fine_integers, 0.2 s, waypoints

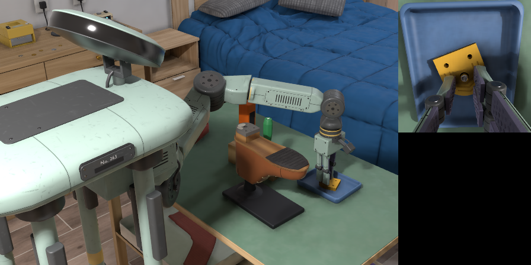R 776 -158 37, 0 -1 -100, -100 7 0, 22. Base. Camera -456 -922 951, 60 65 -47, 72 -69 -4
77613,-15760,3668,21337,-22978,55,2160,0,0,0

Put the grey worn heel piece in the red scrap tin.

77397,-15596,6438,21338,-22976,56,6165,-8,-8,1
